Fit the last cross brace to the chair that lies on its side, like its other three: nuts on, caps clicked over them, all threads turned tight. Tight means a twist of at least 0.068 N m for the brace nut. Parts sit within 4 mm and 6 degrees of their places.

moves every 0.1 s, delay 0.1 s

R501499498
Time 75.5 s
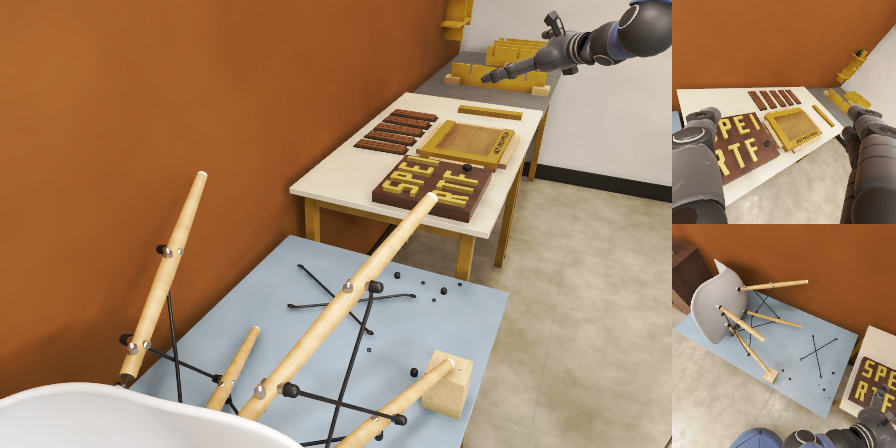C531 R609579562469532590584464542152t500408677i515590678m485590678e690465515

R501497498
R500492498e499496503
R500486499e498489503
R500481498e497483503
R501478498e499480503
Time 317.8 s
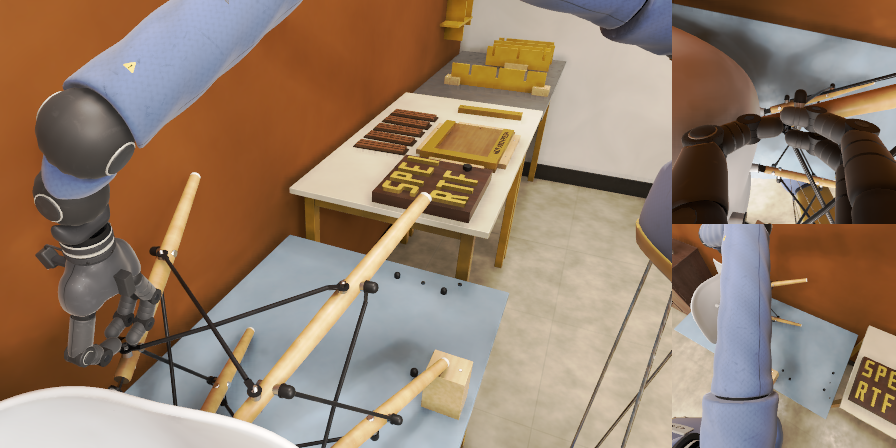C531 R426636392497599514556490582000t500487658i515505657m485512661e510505442

R503499503501560500500t500507497m500491496
R504499502501560500500
R504499501501560499500
R505500501501558499500t500507496i500499500m500490495
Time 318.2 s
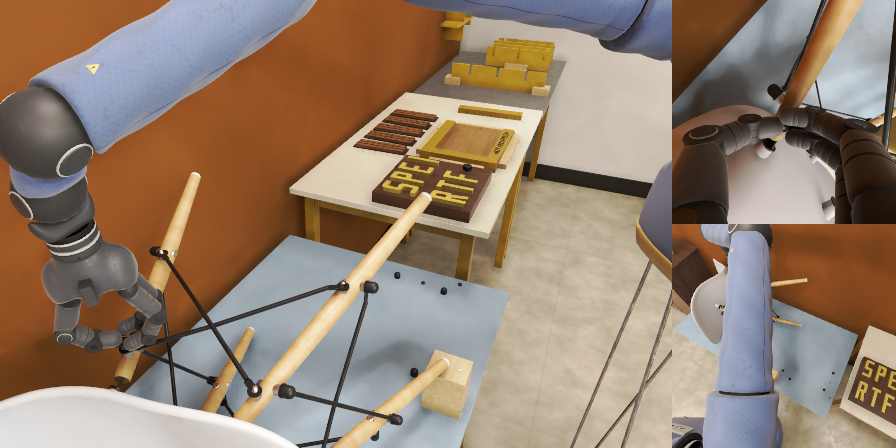C531 R427636393509599511599490510000t500488659i515504657m485513662e507517443

R505500500501556500500
R505500499501554500500
R505500498500551500500
R505500498500550500500e498517521
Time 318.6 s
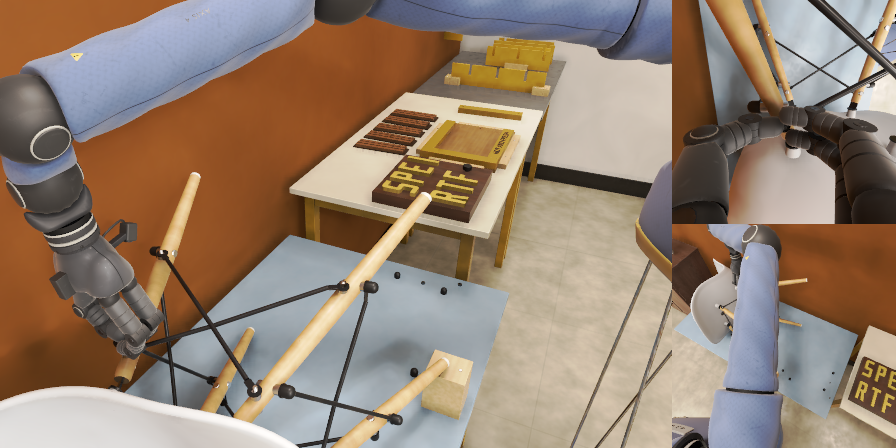C531 R429636393515599502577490437000t500488659i515504657m485513662e506525451

R504500497500548500500
R504500497500547500500
R503500496500546500500i500499500m500489494
R503500496500546499500
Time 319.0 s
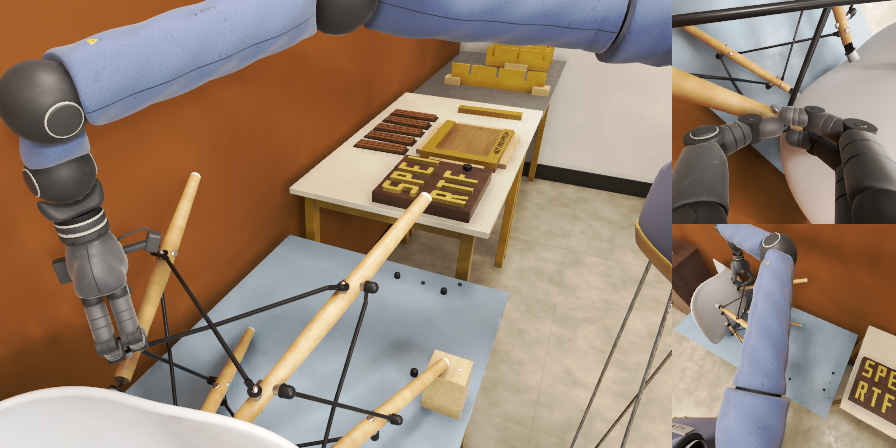C531 R430636392512599492518490402000t500488659i515503657m485513662e506531463

R502500496499545499500
R502500495500546500500e501516523
R501500495500546500500e501514520
R501499495500542500500t500505498m500492496
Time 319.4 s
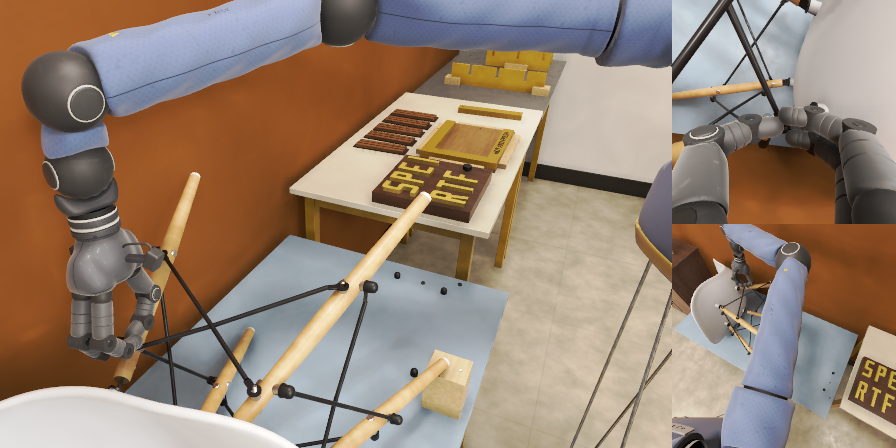C531 R430637391505599486454490412000t500488659i515503657m485513662e507537474

R501499496500526500500t500501499m500498499
R501499497500510500500t500499500i500501500m500501500
Rt500498500i500503500m500503500e500497498
Rt500496500i500504500m500505500e500496498
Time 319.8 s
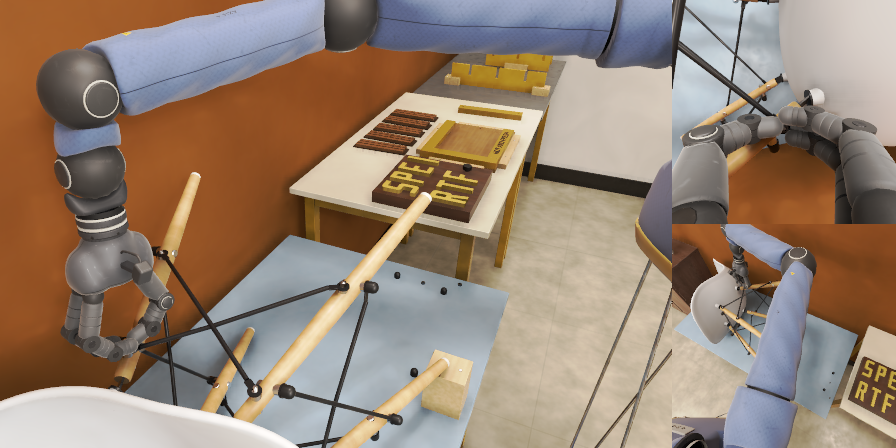C531 R429637390502599486434490425000t500487659i515504657m485513662e507539476

Rt500496500i500505500
R502499500500500500500i500506501m500502500
R502499500500496500500t500499500i500507502m500499499e499494496
R502499501500480500500e498487490
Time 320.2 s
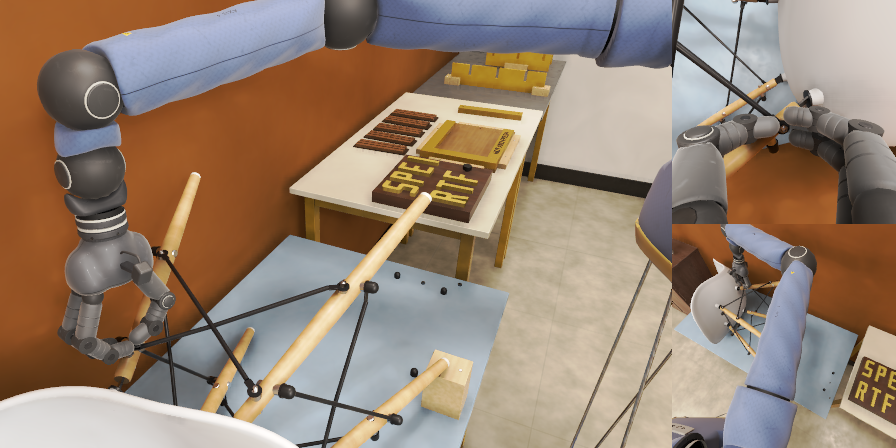C531 R429637390502599485436490424008t500483659i515511658m485517662e507537476

R502498501500463501500
R501498501500456500500i500502501
R501499501500455500500t500501500e497488468
R501499502500454500500
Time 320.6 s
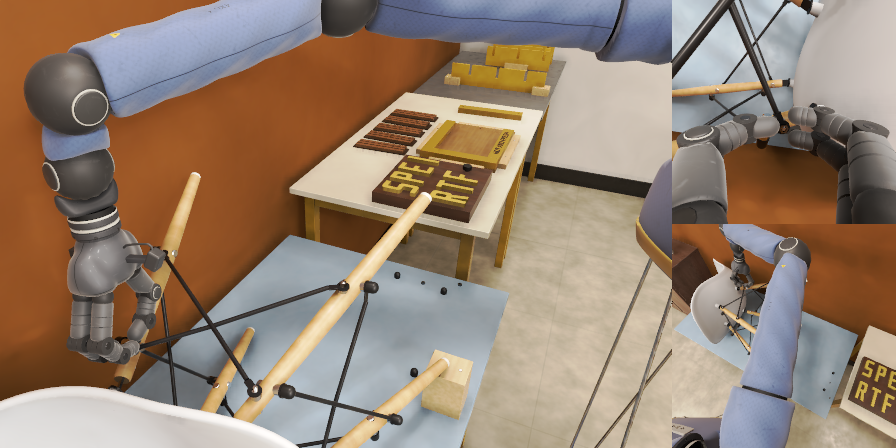C531 R430637391509599488488489401009t500483659i515514660m485516661e506530468

R501498502500453501500m500499499
R501498502500454500500
R499498502500453500500e500488459
R499498500500452501500
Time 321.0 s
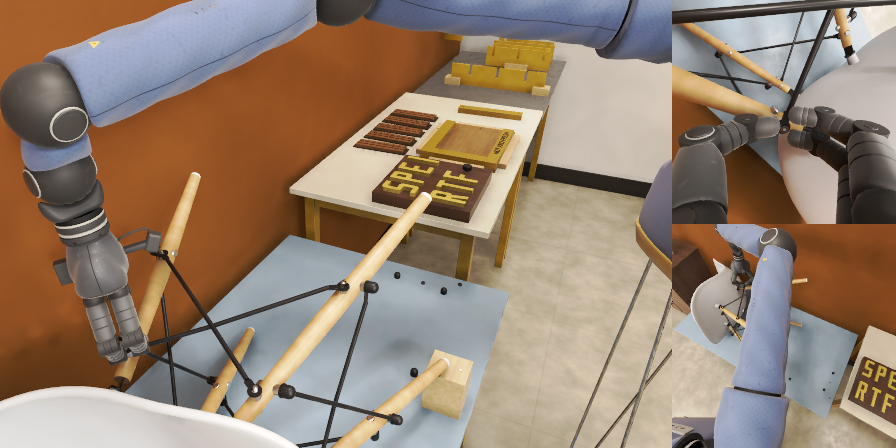C531 R429637393515599497560488421008t500484659i515514660m485515660e506524456

R499498500501451501500
R499498501501449501500
R499498500500447500500e504486467
R499499500500446500500
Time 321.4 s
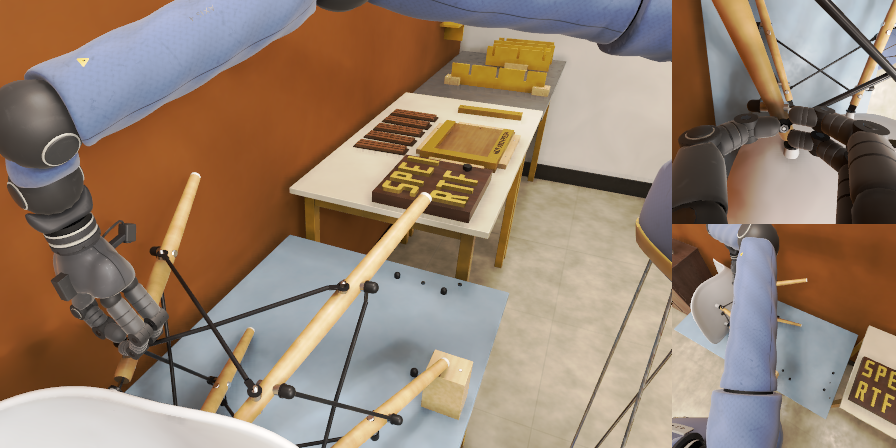C531 R428637393513599507596489473008t500484659i515514660m485515660e507517444

R499499499500445501500
R499499498500445501500
R499498497500444501500
R499498497500445501500e507476489
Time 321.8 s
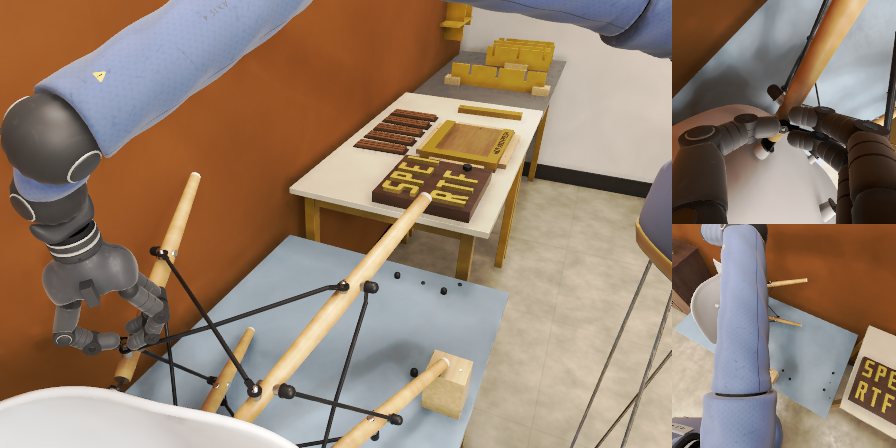C531 R427637393504599514586489551008t500484659i515514660m485515660e510507438

R499498498500454501500t500505500i500495500m500495500
R501498498500471501500e502493499
R502499498500488500500t500505500i500495500m500495500
R501499499499498500500t500500499i500499500m500499500
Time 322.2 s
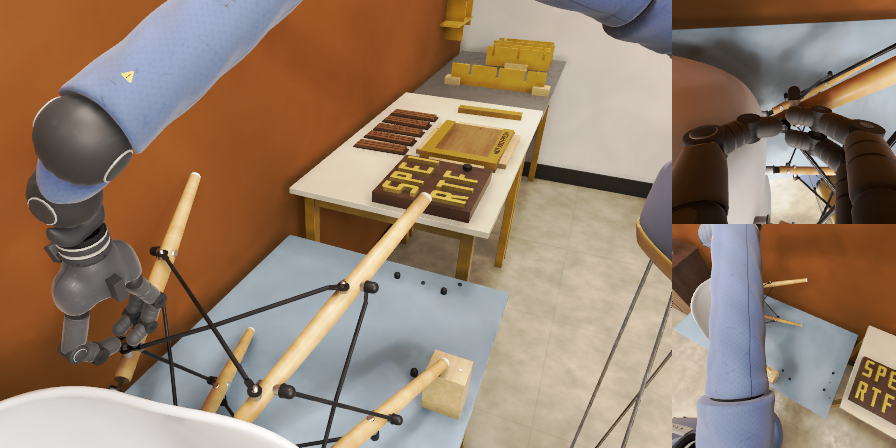C531 R426637392497599515553489584002t500487660i515510660m485512661e512500438

R502499500500514500500t500503497i500499499m500498498
R502499501500535500500t500505496i500498498m500495497
R503499501500550500500t500508495i500496497m500494496
R504499502500556500500t500507496
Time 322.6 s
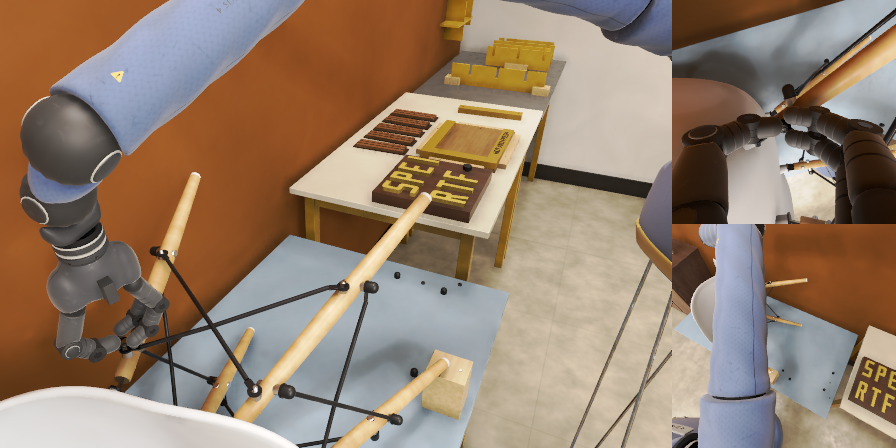C531 R427637393503599514583490554000t500487659i515508658m485513661e510506439

R504499502501556500500t500507496m500492496
R505499501501556499500
R505499500500556499500i500499500
R505499499500555500500m500491495
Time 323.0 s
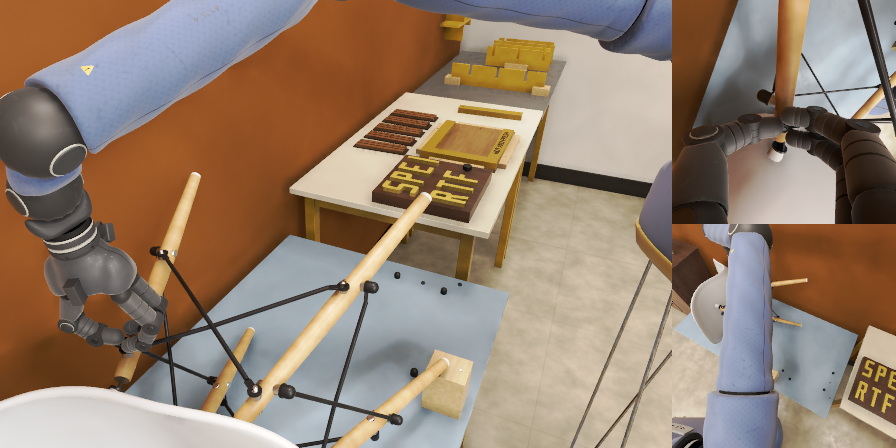C531 R428637393513599507597489477000t500488659i515505657m485513661e507517444

R505499499500553500500
R505499498500551499500e497519518
R504499497500549499500
R504499496500548500500
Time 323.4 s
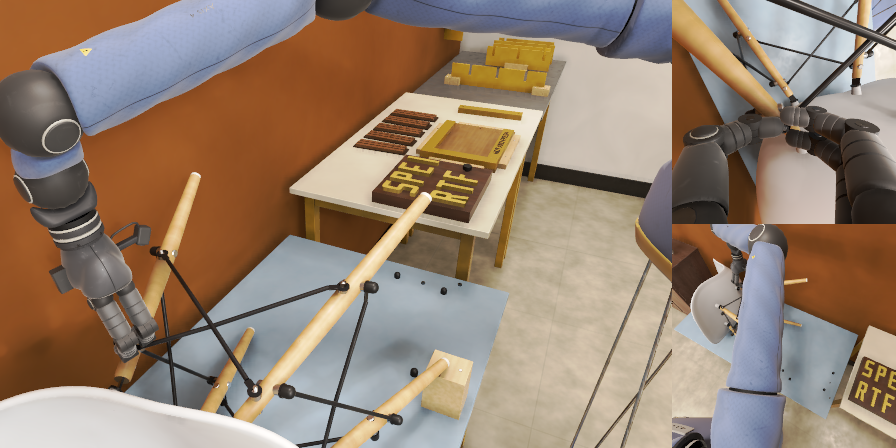C531 R429637392514599497555489417000t500488659i515505657m485513661e506524455

R503499496500547500500
R503499496500546499500
R502499496500546499500
R502499496500547500500e502517524
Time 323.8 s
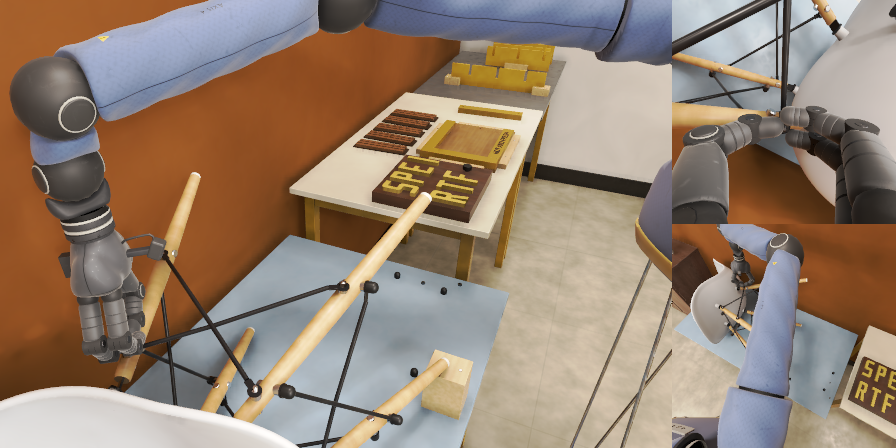C531 R430637391510599489491490401000t500488659i515505657m485513661e506531468

R502499496500547500500e502516520
R501499496500544500500t500505497m500492496e501516518
R500499496499530500500t500502499m500497498e501510509
R501499497499513500500t500499500i500501500m500501500e500503503
